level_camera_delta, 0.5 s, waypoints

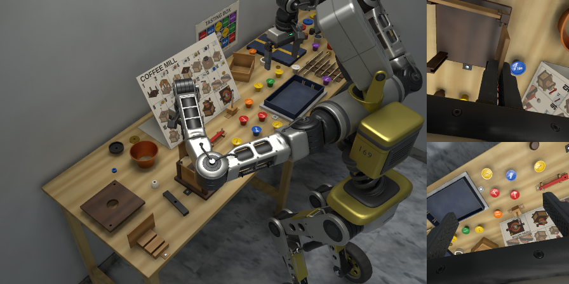R 226 785 1194, 0 100 0, -81 0 -59, 110. L -87 978 1013, 0 100 0, -77 0 63, 4. Base. Camera 1140, 0 70 71, 100 0 0

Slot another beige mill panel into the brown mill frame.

R500500500 L500508500500501500496 B500500500
